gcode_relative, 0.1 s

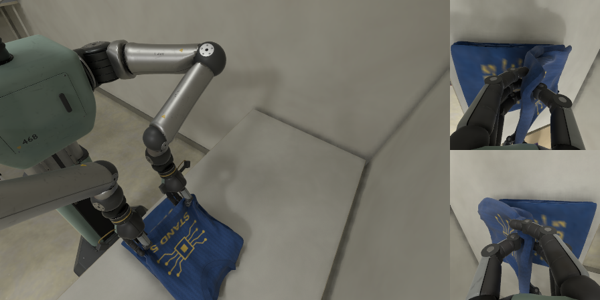R 448 -32 183, 36 -1 -93, -93 -1 -36, 4, tips 0 -4 142, 23 -15 139, 0 17 147, -23 8 145. L 449 161 186, 37 1 -93, 93 0 37, 6, tips 0 13 145, 23 -3 146, 0 -10 147, -23 -3 146. Base. Camera 763 -137 942, -33 59 -74, 83 55 7

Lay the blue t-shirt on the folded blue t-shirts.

T1 G91 G1 X-1.6 Y-0.6 Z-2.4 A0.0 B0.0 C0.0 S0.0
T2 G91 G1 X-1.8 Y0.0 Z-2.3 A-0.3 B0.5 C-0.1 S0.0
